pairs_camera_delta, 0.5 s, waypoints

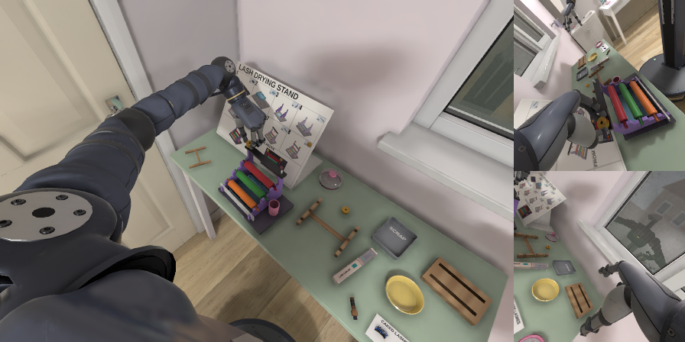R 454 280 384, 8 32 94, 21 -93 30, 96, tips 15 -12 123, 24 105 125, 7 107 126, -10 40 66, -21 39 60. L -23 -93 758, 2 62 78, -74 -52 43, 19, tips 15 -30 124, 24 -63 126, 6 -64 125, -10 -42 56, -22 -42 51. Base. Head 33 51. Camera 703, 0 -62 -78

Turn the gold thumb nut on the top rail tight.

R: position x=-1 y=+0 z=+0 index index_x=+0 index_y=+0 index_z=+0 middle middle_x=+0 middle_y=+0 middle_z=+0 ring ring_x=+0 ring_y=+0 ring_z=+0 little little_x=+1 little_y=+0 little_z=+0 | L: position x=-2 y=+0 z=-1 rotation rx=+0.2 ry=-0.2 rz=+0.3 grip=-16 thumb thumb_x=+1 thumb_y=-7 thumb_z=-2 index index_x=-1 index_y=+4 index_z=-1 middle middle_x=+0 middle_y=+3 middle_z=-1 ring ring_x=+0 ring_y=+0 ring_z=+0 little little_x=+1 little_y=+1 little_z=+1 | base forward=+0 left=+0 turn_left=+0.0 | head pan=-0.2 tilt=+0.0
